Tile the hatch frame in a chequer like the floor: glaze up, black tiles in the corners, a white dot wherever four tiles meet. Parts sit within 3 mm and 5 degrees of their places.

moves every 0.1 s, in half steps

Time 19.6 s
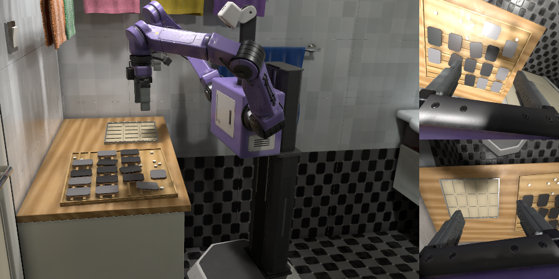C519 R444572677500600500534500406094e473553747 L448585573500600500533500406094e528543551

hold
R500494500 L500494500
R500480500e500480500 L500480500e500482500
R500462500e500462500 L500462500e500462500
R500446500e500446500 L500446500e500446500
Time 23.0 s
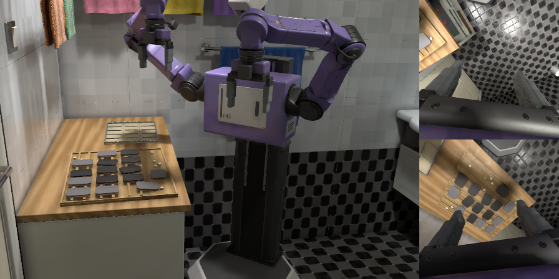C519 R457560599500600500590500455094e429541673 L532573526500600500589500455094e602531564

B500500586
B500500587
R502500500 B500500588
B500500588
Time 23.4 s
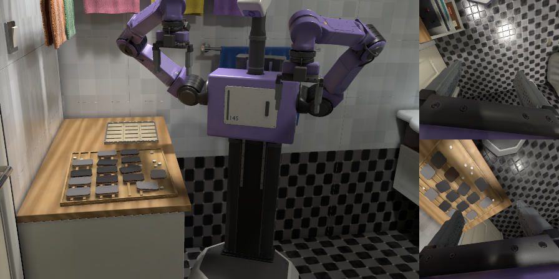C519 R474560577500600500598500480094e429541642 L566573526500600500598500480094e624531581

B500500588
B500500587
B500500585
B500500584
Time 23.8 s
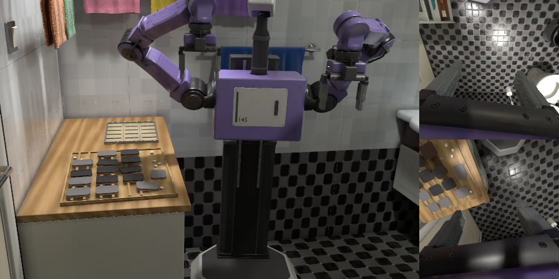C519 R496560561500600500600500506094e436541612 L598573535500600500600500505094e640531603

B500500582
B500500580
B500500576
B500500574
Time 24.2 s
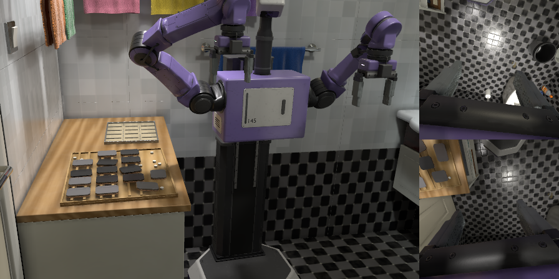C519 R520560551500600500596500529094e449541586 L624573550500600500596500529094e649531626

B500500570
B500500567
R498500500 L498500500 B500500563
B500500559
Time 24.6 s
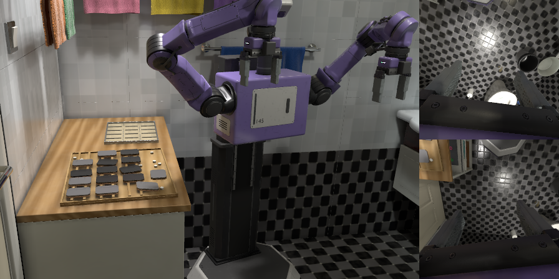C519 R540560548500600500588500547094e465541568 L643573567500600500588500547094e652531647

B500500554
B500500549
B500500544
B500500539
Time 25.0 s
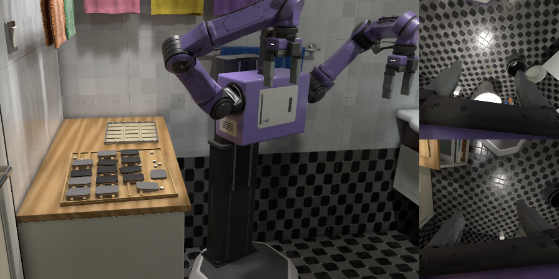C519 R555560548500600500581500559094e478541556 L654573581500600500581500559094e652531663

B500500534
R498500500 B500500528
L498500498 B500500523
B500500517
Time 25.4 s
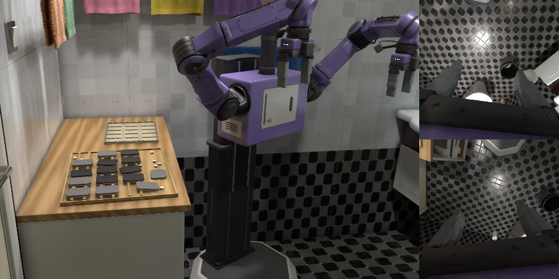C519 R563560549500600500576500565094e487541550 L660573590500600500576500565094e651531672

R498500500 B500500511
B500500505
B506500501
B520500500
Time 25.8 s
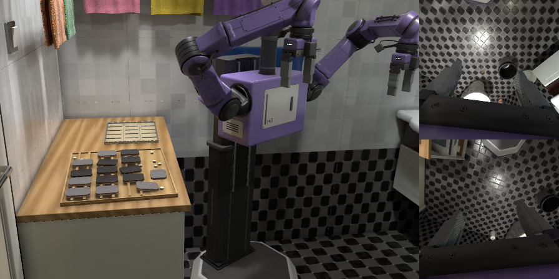C519 R565559549500600500575500566094e490541549 L661572591500600499575500566094e651531673

R502500496 B535500499
B546500499
B548500499
B542500500
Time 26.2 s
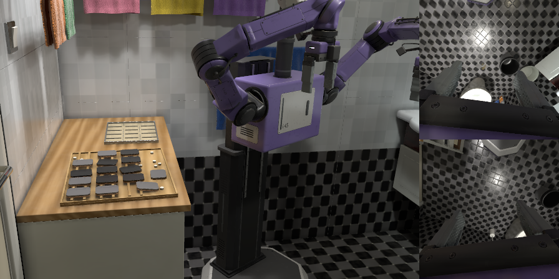C519 R579560533500600500575500566094e501541536 L675573575500600500575500566094e663531660

L496496504 B528500500
B512500499
B502500495
B499500487
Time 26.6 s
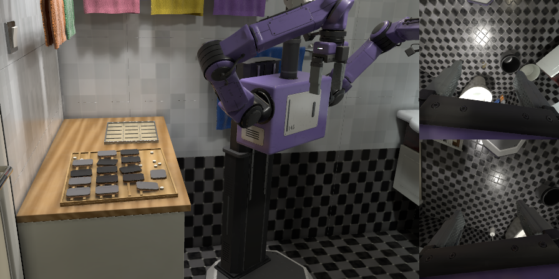C519 R580559530500600500575500566094e505541530 L677573571500600500576500566094e668531654

B499500477
L500502494 B499500468
R500502496 B500500459
R496500500 B500500452
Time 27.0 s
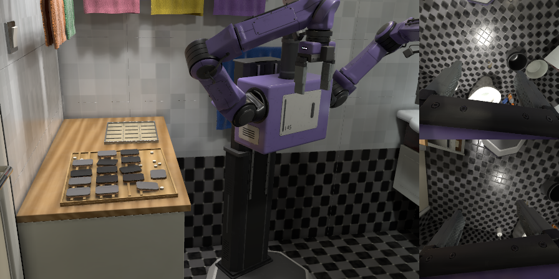C519 R570560528500600500582500558094e496541536 L670573560500600500582500557094e669531645

L496498500 B500500445
B500500438
R498500500 B500500432
B500500427
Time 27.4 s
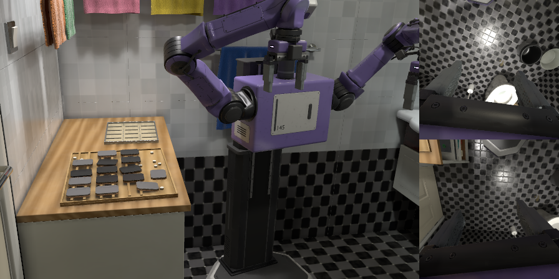C519 R549560530500600500591500541094e479541550 L653573541500600500591500541094e669531626

B500500424
B500500420
B500500418
L500500500 B500500417
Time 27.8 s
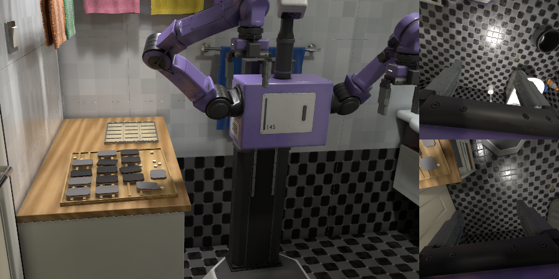C519 R525560536500600500598500518094e462541573 L629573523500600500598500518094e664531602

B500500417
B500500417
B500500419
B500500423
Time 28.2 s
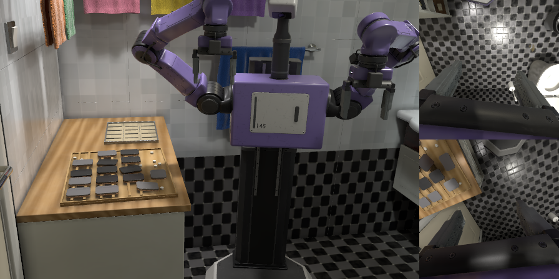C519 R502560549500600500600500494094e450541599 L600573511500600500600500494094e653531578

B500500427
B500500431
B500500436
B500500443
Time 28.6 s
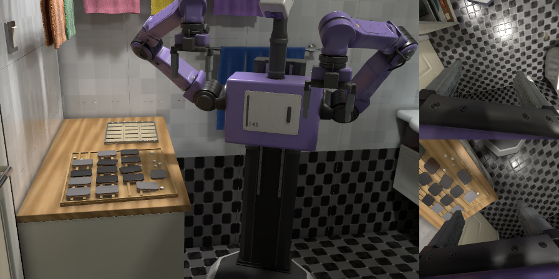C519 R486560563500600500597500474094e445541624 L574573506500600500597500474094e639531562

B500500451
B500500459
L504500500 B500500467
R502500498 B500500475
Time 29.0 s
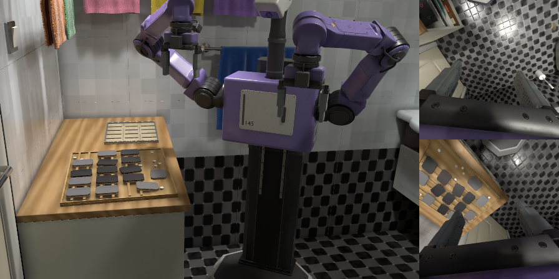C519 R478560573500600500593500463094e445541639 L559573506500600500593500463094e629531553

R502500498 B500500484
L504500500 B500500493
hold
hold
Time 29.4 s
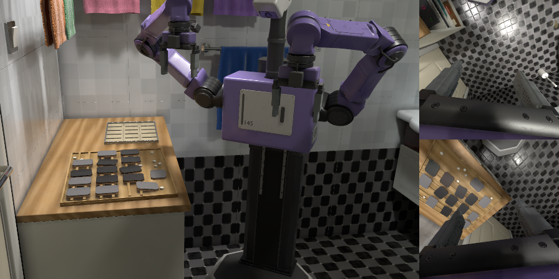C519 R477560574500600500592500461094e445541643 L557573506500600500592500461094e627531551

hold
hold
R500500500
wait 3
R504508500504500498500
